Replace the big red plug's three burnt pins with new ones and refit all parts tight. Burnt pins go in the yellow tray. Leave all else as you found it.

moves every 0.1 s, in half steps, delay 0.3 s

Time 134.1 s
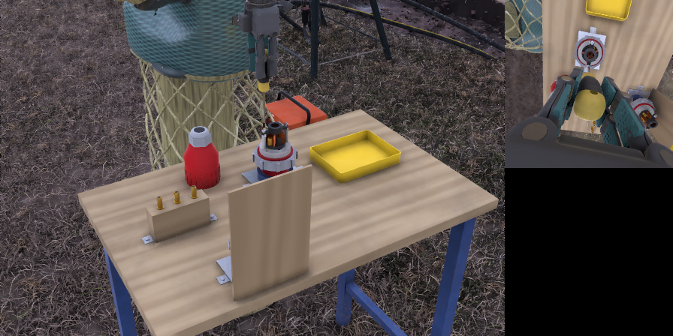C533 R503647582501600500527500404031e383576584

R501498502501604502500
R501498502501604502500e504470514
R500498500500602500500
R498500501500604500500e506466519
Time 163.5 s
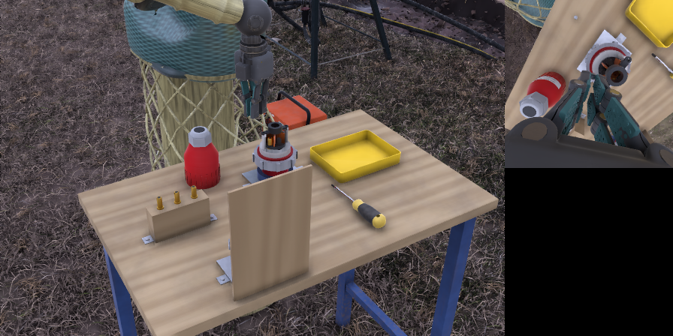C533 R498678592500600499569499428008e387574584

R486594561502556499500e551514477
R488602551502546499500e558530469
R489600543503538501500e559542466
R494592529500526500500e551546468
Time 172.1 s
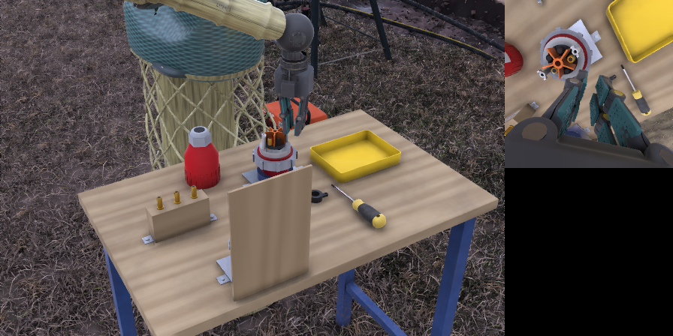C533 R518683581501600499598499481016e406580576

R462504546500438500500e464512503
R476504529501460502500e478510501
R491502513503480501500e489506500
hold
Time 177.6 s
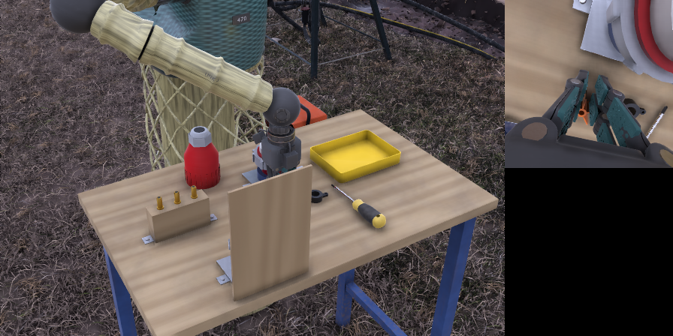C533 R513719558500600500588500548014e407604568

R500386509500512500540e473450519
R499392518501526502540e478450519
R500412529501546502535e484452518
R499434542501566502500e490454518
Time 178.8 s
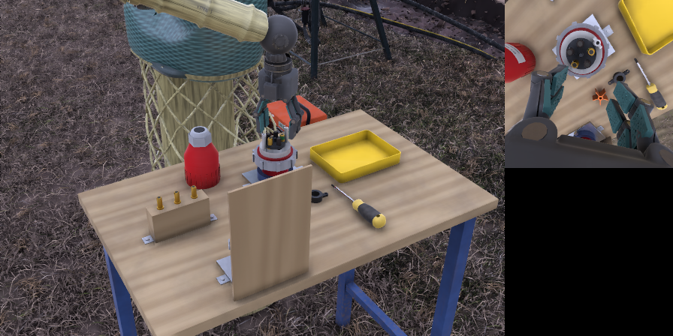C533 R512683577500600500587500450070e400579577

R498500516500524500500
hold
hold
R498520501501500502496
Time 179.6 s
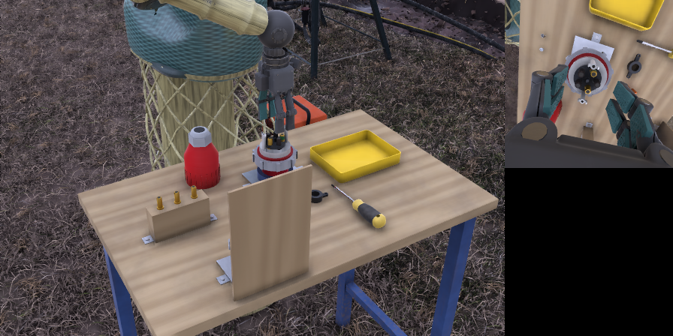C533 R511686586500600500548500412066e403574579

R498526501
R501510502
hold
hold
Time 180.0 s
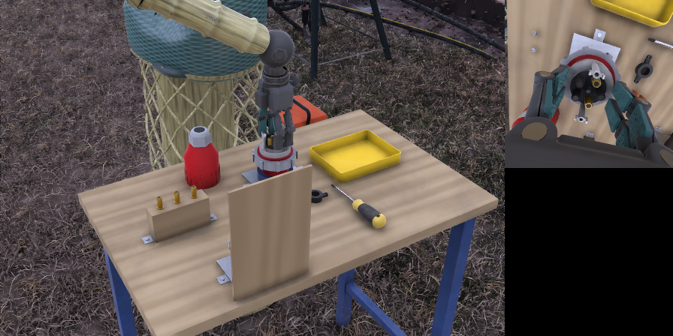C533 R510697586499600500548500412066e407579576

R500500500502500499481
hold
hold
hold
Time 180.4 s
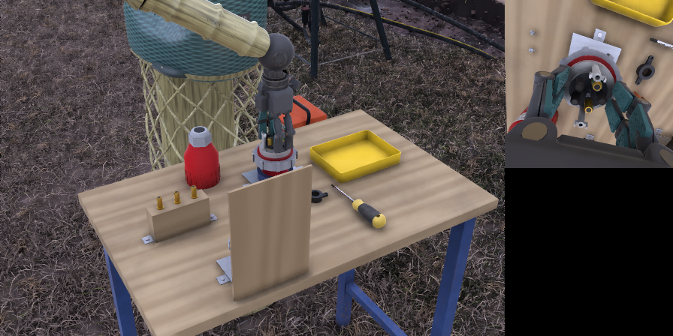C533 R511698586499600500548500412066e407580576

hold
hold
R500488500
R500474500
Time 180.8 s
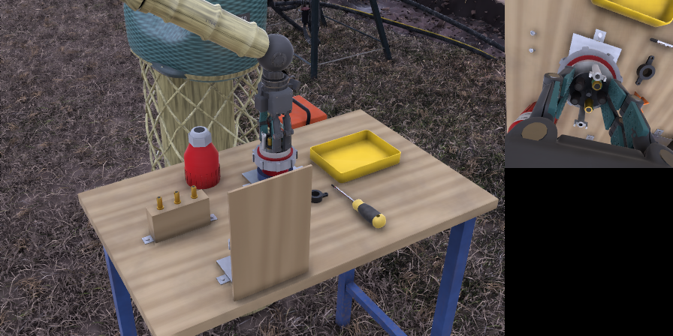C533 R510698586500600501548501412052e407580575

R501454502
R500440500e480478514
R499444487e474484512
R492458468e474492510
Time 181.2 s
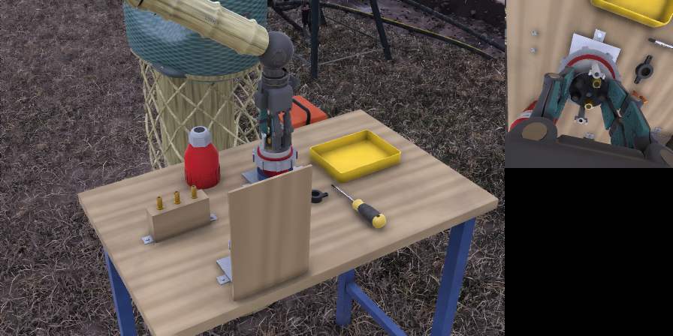C533 R510695586500600501548501412052e405577577

R485482432e469508503
R477506401e470526496
R473538387e479538488
R473566392497500499500e490546483
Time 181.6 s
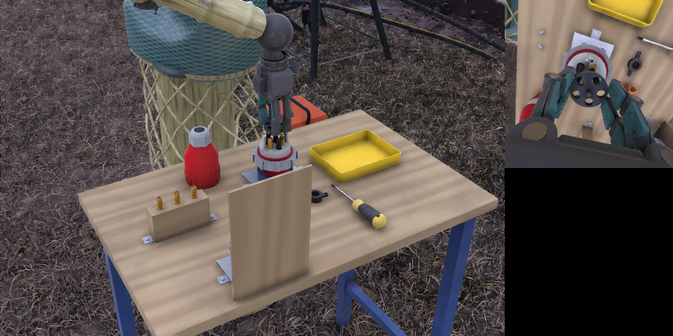C533 R510684583500600500548500412052e401575579

R476588403e503552479
R480602417e512556477
R483602433e521554478
R488596450e520550480
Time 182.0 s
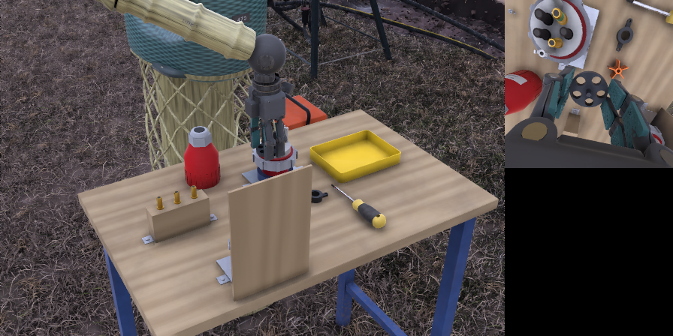C533 R503694557500600501548501412052e396586575

R495584474e523542483
R499570494e520534486
R502548504e514522492
R502528504e506516495
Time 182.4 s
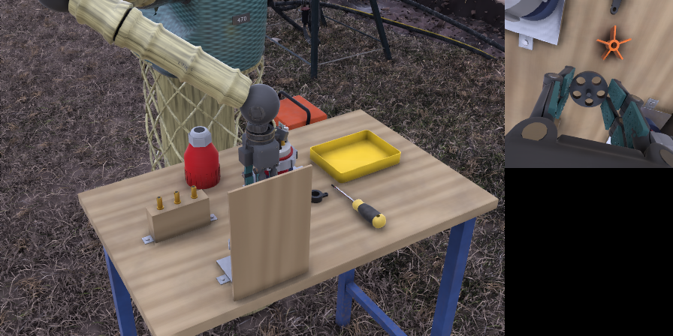C533 R500713545500600501548501412052e399595572

R501512502
hold
hold
R500500500
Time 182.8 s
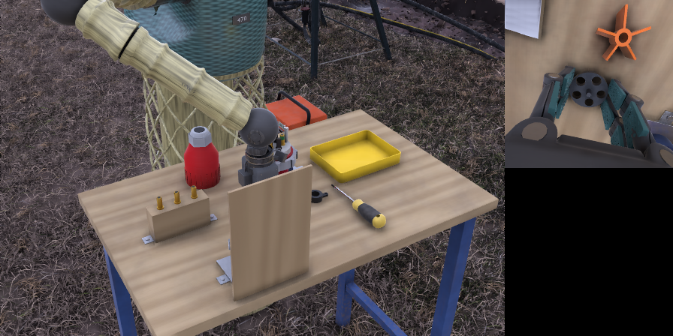C533 R500724544500600500548500412052e402600570

hold
hold
R501500502
R501500502500500500512
hold
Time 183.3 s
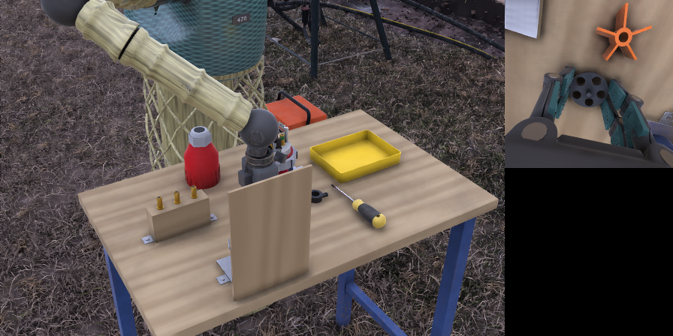C533 R500724544500600500548500412052e402600570

hold
hold
R501492502
R501476502
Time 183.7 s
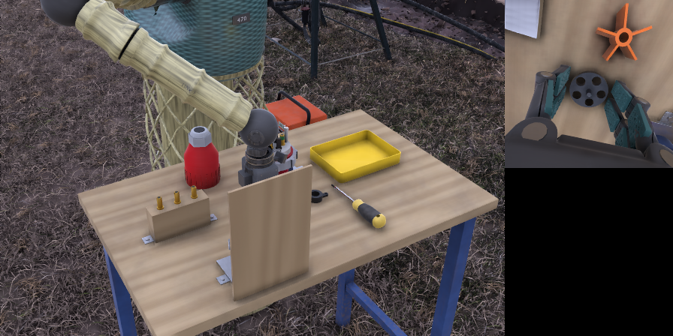C533 R500724544500600500548500412064e402600570

R501458502
R501442502500502500500e483474510
R506434508500510500500e485470511
R512434521501528502500e492464512
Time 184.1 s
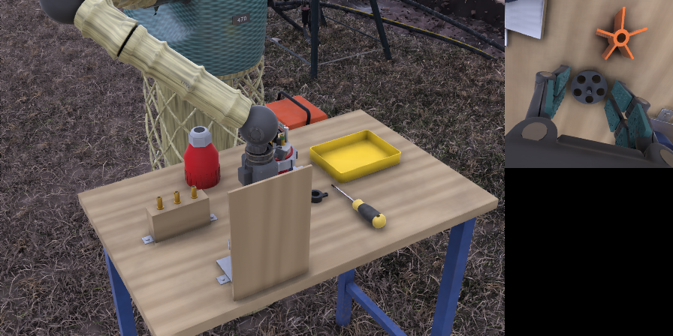C533 R500721544500600500548500412064e402599570

R518436536501548502460e501458513
R526436552501568502460e511450515
R530438561501580502460e518444516
R530444566501586502481e523444518
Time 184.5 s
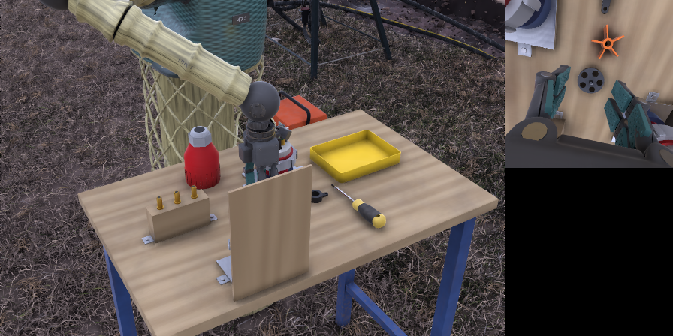C533 R502706548500600500529500404058e399590573

R532452565502588499500e526444519
R532462565502588499500e532446518
R528468562503584501500e534448517
R527470560503580501500e535450519
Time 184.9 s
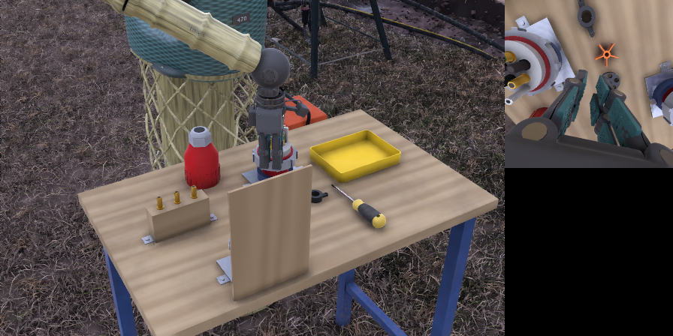C533 R508693562500600500466500406017e404578577

R524474553503570501500e533456520
R517482536501550502500e524468515
R509490520500530500500
R503496507
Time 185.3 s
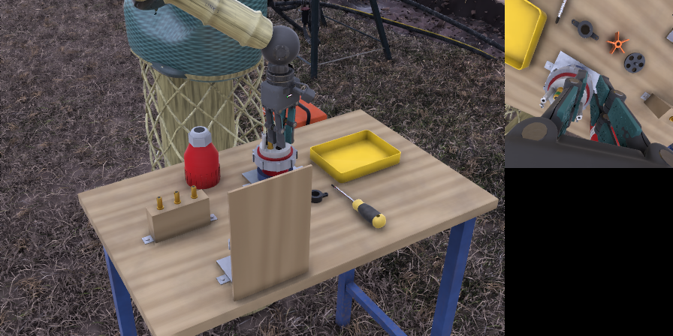C533 R514687573500600500423500436017e410569580

hold
hold
hold
R501514502
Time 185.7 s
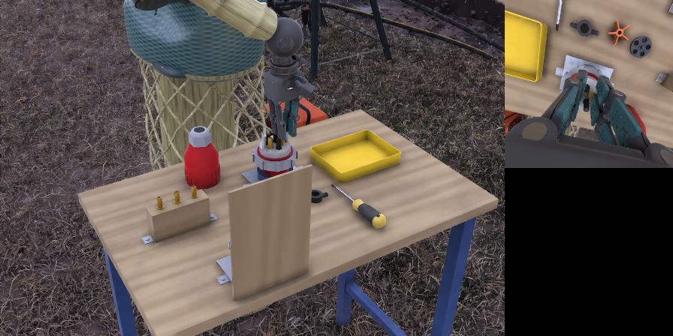C533 R515686577500600500412500452017e413564583

R498528501
R498534501
R500532500e510516489
R501528502
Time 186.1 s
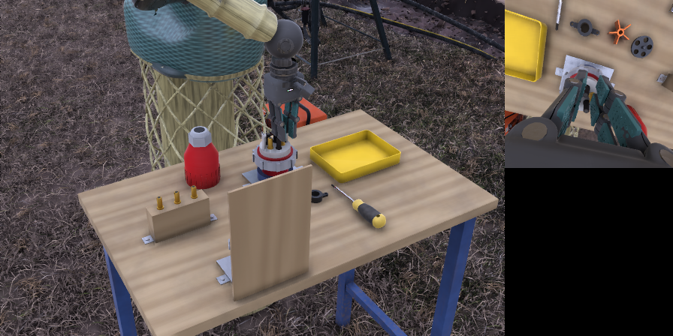C533 R515688577500600500412500452017e414564583

R500520500
R500510500
hold
R501500502
